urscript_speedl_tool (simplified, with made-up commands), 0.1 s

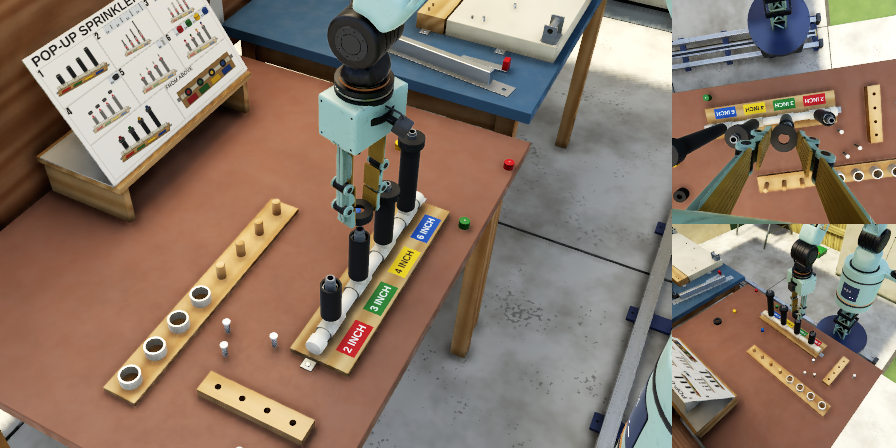R 43 885 974, 0 100 2, -70 1 -71, 48. Camera 1109, 0 69 72, 100 0 0

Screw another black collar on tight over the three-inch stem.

speedl(in_tool([0.012, 0.002, 0.089, 0.00, 0.00, 0.00]), a=5)
rq_move(192)
